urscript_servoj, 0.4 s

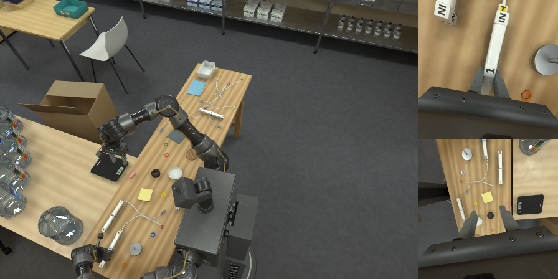R joints 140 15 -119 83 -71 54 -112, 532 -137 435, 0 18 -98, 100 1 0, 50. L joints 92 32 -119 86 -49 15 53, 564 213 19, -3 -30 -95, -100 8 1, 22. Torso joints 735. Base. Camera -107 388 1563, 18 -55 -82, -97 -26 -4
servoj([2.4490, 0.2670, -2.0856, 1.4526, -1.2432, 0.9386, -1.9616]) # right
rq_move(139) # right
servoj([1.6065, 0.5507, -2.0712, 1.5056, -0.8535, 0.2552, 0.9180]) # left
rq_move(205) # left
set_torso([0.735])
set_base([0.000, 0.000, 0.0000])

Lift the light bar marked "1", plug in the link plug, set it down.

servoj([1.6067, 0.5494, -2.0708, 1.5079, -0.8543, 0.2517, 0.9203]) # left
rq_move(135) # left
